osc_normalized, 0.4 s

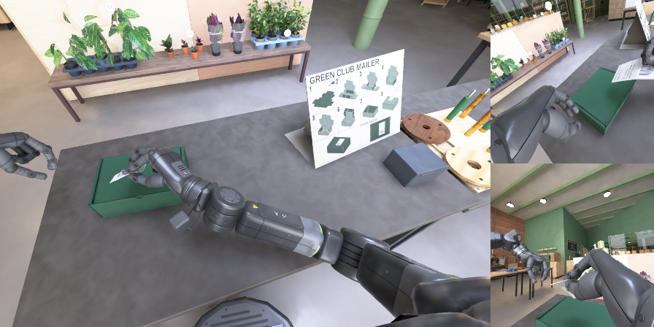R 419 178 214, 28 89 -36, 70 7 72, 0, tips 15 40 124, 24 48 125, 6 57 125, -10 43 56, -22 42 51. L 485 392 182, -14 -36 -92, -91 42 -2, 14, tips 15 -32 124, 24 -61 125, 6 -61 125, -10 -40 66, -22 -39 60. Base. Head -10 48. Camera 90 -11 596, 63 -12 -77, -17 -98 1

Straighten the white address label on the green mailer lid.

[0.316, 0.038, -0.050, 0.176, 0.176, -0.123, 1.00, 0.004, 0.008, 0.000, 0.000, 0.000, 0.000, 0.000, 0.000, 0.000, 0.000, 0.000, 0.000, 0.000, 0.000, 0.000, 0.214, -0.183, -0.064, 0.228, -0.145, -0.445, 0.71, 0.000, 0.000, 0.000, 0.000, 0.000, 0.000, 0.000, 0.000, 0.000, 0.000, 0.000, 0.000, 0.000, 0.000, 0.000, 0.000, 0.000, 0.000, 0.000, 0.000]
